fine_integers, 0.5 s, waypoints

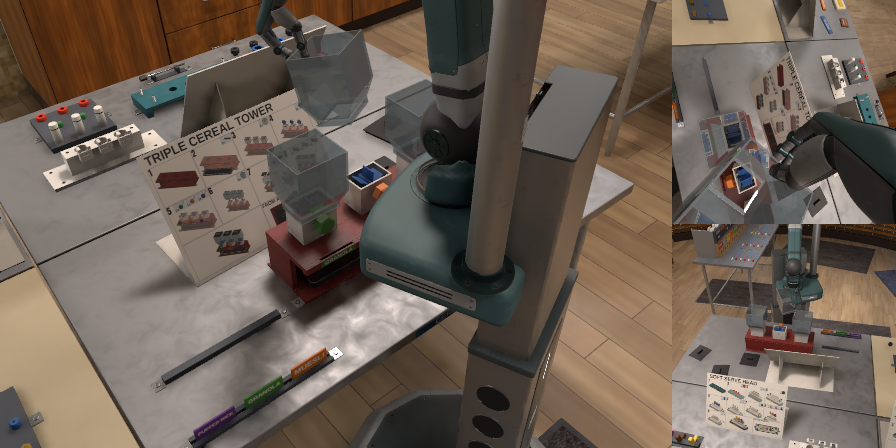R 421 -79 1259, -59 -11 -80, 79 13 -60, 0, tips 16 37 123, 23 51 125, 5 52 125. Base. Camera -217 823 1811, 40 -63 -66, -86 -51 -4
42095,-7928,125893,-17107,-20277,6769,0,1567,3722,12330,2279,5142,12462,472,5231,12478,0,0,0

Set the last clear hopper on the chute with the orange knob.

38507,-14639,120723,-20645,-16952,5262,11,1737,5403,11714,2013,3952,11887,485,4576,12152,13,-2,-4
